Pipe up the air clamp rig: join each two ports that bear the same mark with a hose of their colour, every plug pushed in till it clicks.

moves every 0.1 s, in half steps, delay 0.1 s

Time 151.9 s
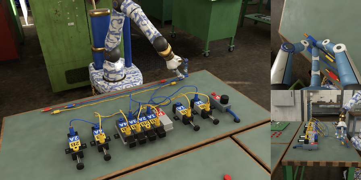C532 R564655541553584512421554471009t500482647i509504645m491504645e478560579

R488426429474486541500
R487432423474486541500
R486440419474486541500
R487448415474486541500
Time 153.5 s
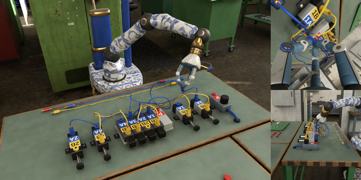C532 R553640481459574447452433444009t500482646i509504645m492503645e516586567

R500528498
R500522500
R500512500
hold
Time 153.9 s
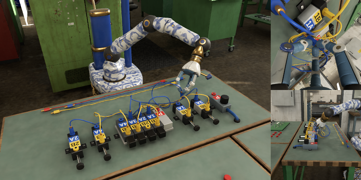C532 R552646480455569443457427446009t500482646i509504645m492503645e519588568

hold
hold
R497494503
R492490506498500500500
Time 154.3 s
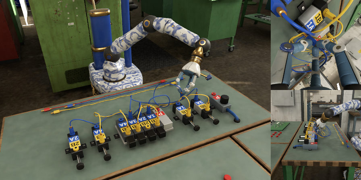C532 R552647480456569443457428446009t500482646i509504645m492503645e519588568

R485490505494500499500
R477494501493500496500
R473500494493500496500
R474504490493500496500
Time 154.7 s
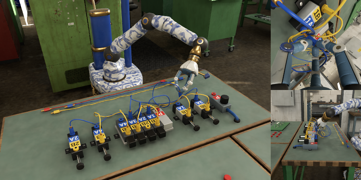C532 R550645481456568441456426448009t500482646i509504645m492503645e517585571

R481508485492500498500
R487512487494500499500
R494512490
R499508496
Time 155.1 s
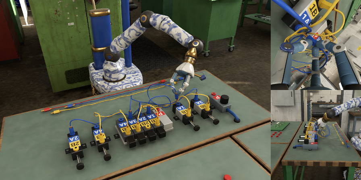C532 R545647478458565437455425452009t500482646i509504645m492503645e515583572

R500504498
hold
hold
hold
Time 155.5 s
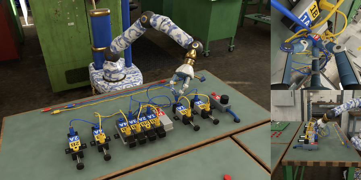C532 R545648478458565437455425452009t500482646i509504645m492503645e515583572

R500488502498490500500
R497480503498478500500
R496476509500470500500
R497478512502466500500
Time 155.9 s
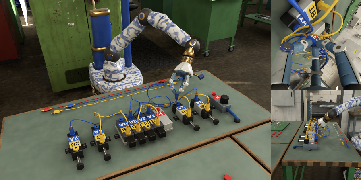C532 R545645478465565432460424448009t500482646i509504645m492503645e513580574

R497486512500466500500
R498494510500468500500
R499500506500480500500
R500500502
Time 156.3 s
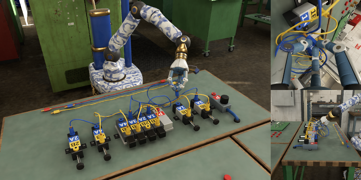C532 R545643480481565426473424440009t500482646i509504645m492503645e503572578

hold
hold
R500488502
R498478501
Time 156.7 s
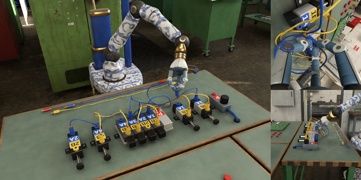C532 R545643480482565426474424440009t500482646i509504645m492503645e502571579

R491478494
R483488486
R478506480
R478524479
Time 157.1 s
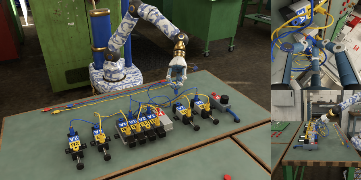C532 R543639479482565426474424440009t500482646i509504645m492503645e500570579

R485536484
R494538492
R502532499
R506526501
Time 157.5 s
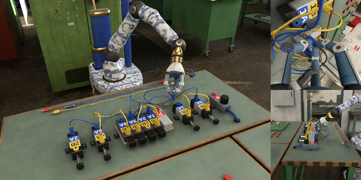C532 R540646476482565426474424440009t500482646i509504645m492503645e502571577

R513516507
R520506511
R524502510
R521500507
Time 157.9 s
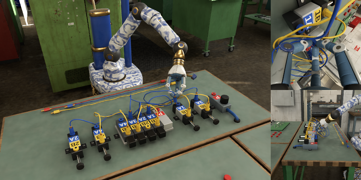C532 R544650477482565426474424440009t500482646i509504645m492503645e504573577

R513498505
hold
hold
R498500500
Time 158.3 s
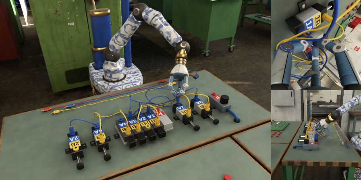C532 R546650478482565426474424440009t500482646i509504645m492503645e506574577

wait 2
R500500500
R501502502
R500504500
R498506500
